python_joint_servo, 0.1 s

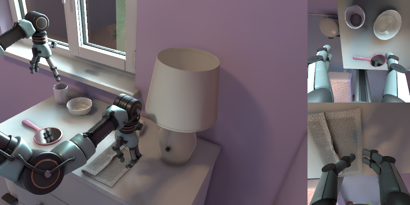R joints 20 28 79 28 -100 87, 512 -430 48, 0 2 -100, -5 -100 -2, 15, tips 0 -17 145, 12 16 146, -12 15 147. L joints 54 -16 56 -10 -110 100, 640 92 198, 0 0 -100, 0 -100 0, 126, tips 0 75 145, 12 -74 147, -12 -74 147. Torso joints 780. Camera -65 -816 728, 76 38 -52, 48 -87 6
right.servo_j([0.350, 0.494, 1.377, 0.486, -1.744, 1.526])
right.gripper.move(0.015)
right.move_thumb(0.000, -0.017, 0.145)
right.move_index(0.012, 0.016, 0.146)
right.move_middle(-0.012, 0.015, 0.147)
left.servo_j([0.935, -0.282, 0.981, -0.179, -1.928, 1.737])
left.gripper.move(0.126)
left.move_thumb(0.000, 0.075, 0.145)
left.move_index(0.012, -0.074, 0.147)
left.move_middle(-0.012, -0.074, 0.147)
torso.move(0.780)

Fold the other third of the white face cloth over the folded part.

right.servo_j([0.337, 0.476, 1.331, 0.466, -1.688, 1.508])
right.move_thumb(0.000, -0.017, 0.146)
right.move_index(0.012, 0.015, 0.146)
